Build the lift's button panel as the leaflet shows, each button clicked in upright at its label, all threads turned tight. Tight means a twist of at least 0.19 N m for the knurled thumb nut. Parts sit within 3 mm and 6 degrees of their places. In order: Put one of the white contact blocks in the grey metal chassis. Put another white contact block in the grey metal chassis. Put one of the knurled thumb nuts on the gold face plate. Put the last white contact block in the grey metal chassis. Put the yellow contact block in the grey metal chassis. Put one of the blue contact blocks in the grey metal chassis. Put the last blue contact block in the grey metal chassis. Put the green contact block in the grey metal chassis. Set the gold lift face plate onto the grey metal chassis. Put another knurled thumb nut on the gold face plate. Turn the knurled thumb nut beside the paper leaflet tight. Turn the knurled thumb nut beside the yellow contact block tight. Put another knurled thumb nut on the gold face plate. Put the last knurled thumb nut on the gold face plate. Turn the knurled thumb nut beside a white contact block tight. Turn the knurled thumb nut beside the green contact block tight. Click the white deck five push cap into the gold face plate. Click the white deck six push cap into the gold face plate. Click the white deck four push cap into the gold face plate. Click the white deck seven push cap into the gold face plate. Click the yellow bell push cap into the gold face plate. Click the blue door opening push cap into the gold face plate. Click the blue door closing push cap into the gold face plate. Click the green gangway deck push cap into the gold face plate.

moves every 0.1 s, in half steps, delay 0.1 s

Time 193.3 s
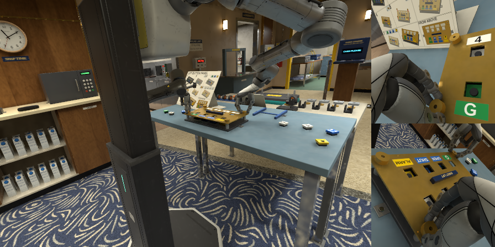C519 R575572486500600500406500535016t516535634i526568635m506567635r489544567e606485402 L496571513500600499486500401018t516467634i526433635m507432636r489457571e408540472

Rt502528489r500501497 Lt504467486i498515494m499518491r500500497
Rt503529488m500487494r500501497 Lt503468487r500500497
R496496499500518500500t503531487i497484494m500486493r500501497 L497498500501518498500t503469487r500500497
R494498501500542500500t503531487r500501497 L498498503501546498500t503469487r500500497
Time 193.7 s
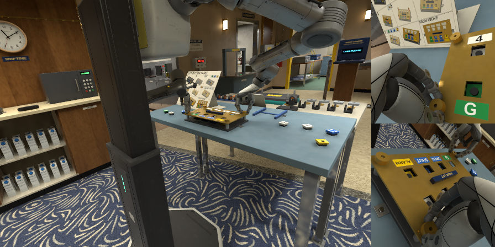C519 R575572486500600500407500536015t516535634i526568635m506567635r489545563e606485402 L496571513500600500486500401015t516465634i526434635m507433636r489457567e408540472

R496498499498572499500t503531487 L499498504501580498500t503469487r500499497e421470611
R493498500500594500500t503531487r500501499e472554409 L500498503500606500500t503469487r500499497
R494498501503608500500t503531487r500501499e440600391 L500498503500622500500t503468486r500499497
R494498501503612500500t503531487i498485495 L500498500498626499500t503468486
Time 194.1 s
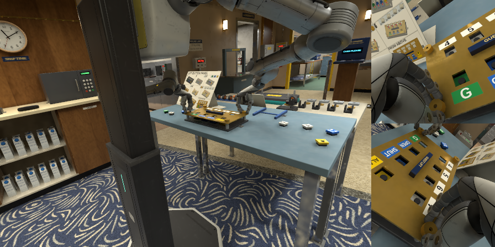C519 R575572486500600498438501579015t516535634i526567635m507566635r489546561e604489390 L496572513499600500432500426015t516466634i526435635m507433635r489456563e394535492

R493498503503612500500t503532487 L500496500500626497500t503468486r500499498e468378718
R495496504504614498500t503532486i497486495 L500498500498626499500t503468487
R496496502504612498500t503532486 L501496498498622499500t503468487r500498499
R496496502504606498500t503532486 L500496500496616499500t503467487i497512496
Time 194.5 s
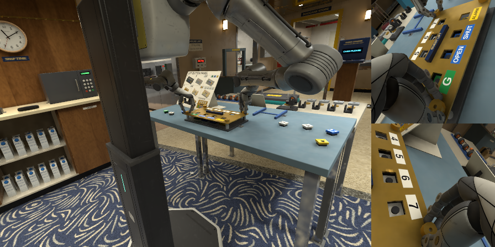C519 R575572486500600499522501598015t516534634i526566635m507566635r489546560e577521374 L496572513500600502401499517015t516466634i526435634m507434635r489454560e390505544

R498496503501604498500t503532486m499487494 L500496500496592499500t503467487e581388627
R499496502501608498500t503533486 L500496500496548499500t503467487
R499496502501612496500t501519494i499493498m500493497 Lt503468487i497514495
R499496502501614496500t500502500i500499500m501500500e380552603 L498496499498502499500t503468487
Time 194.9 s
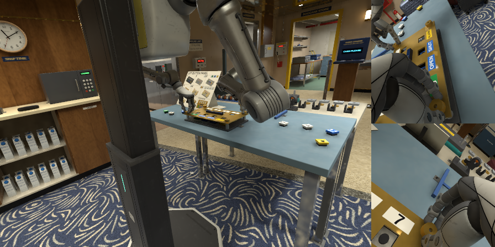C519 R575572486499600500582501557016t516533634i526566635m506565635r489546560e550538385 L496572513500600500416500555015t516465634i526434635m507433635r489453560e400491560

R499496502500602497500t500501500i500501500m500501500 Lt503468487
R499498502498572499500t500501500m500501500 Lt503469487
R498498499498542499500t500501499i500502500 Lt503469487
Rt500500499i500502500m500500499 Lt503469487
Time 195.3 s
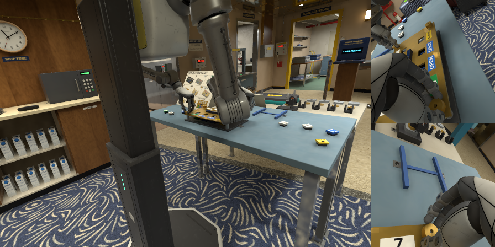C519 R575571487499600500600501509020t515531635i526567635m507569635r489546560e537542398 L496572513501600500417501555015t516465634i526434635m507433636r489453560e400491560

Rt500497499i500505500m500503499 Lt502469487
Rt499494499i500506500m500506499r500498505 Lt502469487
Rt499495500m500506500 Lt502469487
Rt500498500m500502500r500499507 Lt502469487e500504497
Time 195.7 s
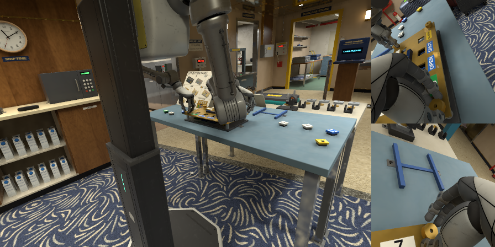C519 R575571487500600500600500505029t515527634i526572635m507574634r489545563e535542401 L496571513501600500417500555015t516465634i526434635m507433636r489453560e400491560

Rm500500501r500499506 Lt502469487e485522480
Rr500499505 Lt502469487e473544459
Rr500499503 Lt502469487e467558442
Lt502469487e469564434
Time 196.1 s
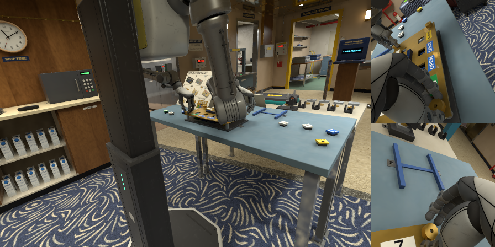C519 R575571487500600500600500505031t515527634i526574635m507575636r489543570e535542401 L496571513501600500417501555015t516465634i526434635m507433636r489453560e395498553

Rr500500501 Lt502469487e473568427
L502498497t502469487e479572419
Lt502469487e485574411
Lt502469487e494576402
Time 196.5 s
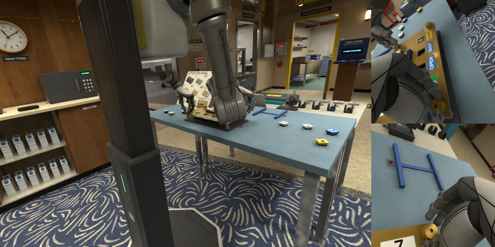C519 R575571487500600500600500505031t515527634i526574635m507575636r489543571e535542401 L496571513501600500417501555015t516465634i526434635m507433636r489453560e391508541

Lt502469487e502578394
Lt502469487e513576389
Lt502469487e521566395
L500498497t502469487e519540435
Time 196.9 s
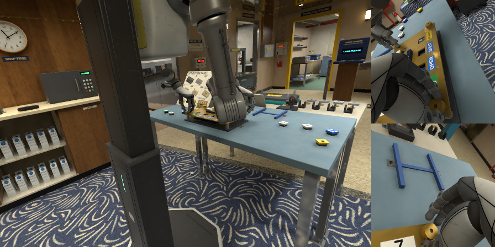C519 R575571487500600500600500505031t515527634i526574635m507575636r489543571e535542401 L496571513501600499417501555015t516465634i526434635m507433636r489453560e390524520

Lt502469487e510516475
Lt501469487
Lt501469487
Lt501470487
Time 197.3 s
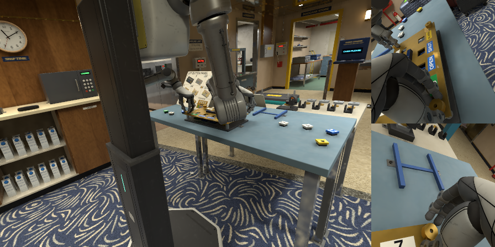C519 R575571487500600500600500505031t515527634i526574635m507575636r489543571e535542401 L496571513501600500417501555015t516465634i526434635m507433636r489453560e392529511

R500500497500488500500 L500498497500528500500t501470487
R498500496500464500500e534494463 L501498496502574501500t501470487e541468611
R499500494500434500500 L500498497502610501500t501469487
R501498496500408500500e588474411 L500498497499624502500t501469487e597458636
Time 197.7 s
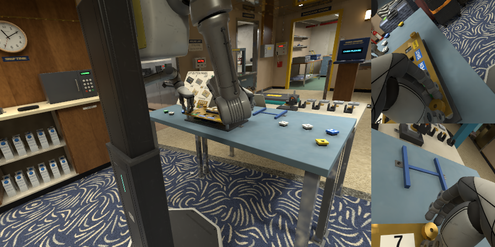C519 R574572487500600499598500521031t515527634i526574635m507575636r489543571e538542398 L496572513501600501439500579015t516465634i526434635m506433635r489453560e395526521

R502498494502392501500 L500496497499626502500t501469487
R502496494502388501500e629436413 L500496497499626502500t501469487
R499496494502386501500 L498496496499626502500t500484495i499507498m500509497e625464577
R498496496500384503500 L498496496499626502500t500499500i500499500m500501500e634440584
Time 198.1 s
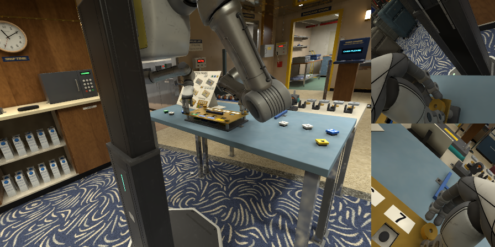C519 R575572487502600499558500582031t515527634i526574635m507575636r489543571e558534380 L496572513501600500523499597015t516465634i526434635m506433635r489453560e416518545

R498496496500384503500t500502501i500498501m500496500 L498496499502606501500t500500499m500499500e622424580
R500496497501386506500t501506501i500494501m500492500 L497496500502574501500t500499499e594434557
R502496497501404506500t501509500i499491500m500490500 L497498500499528502500i500499500m500499500e545462530
R502494497502434504500t501506500m500494500 L498498499499480502500t500499500i500499500m500499499
